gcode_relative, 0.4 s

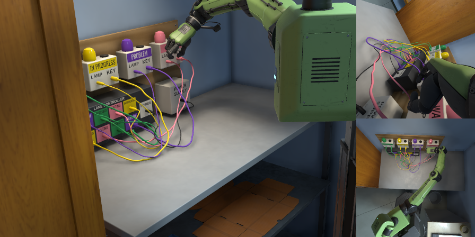R 439 -668 1071, 42 -20 -89, 52 85 5, 14, tips 17 27 107, 17 67 108, 7 44 74, -10 40 66. Base. Camera 251 973 1455, 11 -93 -36, -99 -9 -6

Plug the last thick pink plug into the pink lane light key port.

G91 G1 X-12.3 Y19.3 Z16.9 A4.8 B1.5 C3.9 S13.8
